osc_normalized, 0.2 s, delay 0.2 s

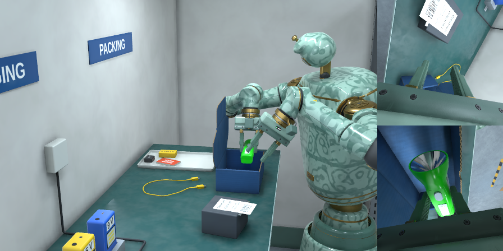R 411 -6 127, 14 32 -93, -92 40 0, 40. L 475 270 208, 56 -14 -82, 79 -21 58, 45. Base. Camera 928 1571 670, -17 -95 -26, -98 19 -2

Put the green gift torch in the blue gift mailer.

[0.016, 0.000, -0.085, 0.000, 0.000, 0.000, 0.41, 0.000, 0.000, 0.000, 0.000, 0.000, 0.000, 0.18, 0.000, 0.000, 0.000]
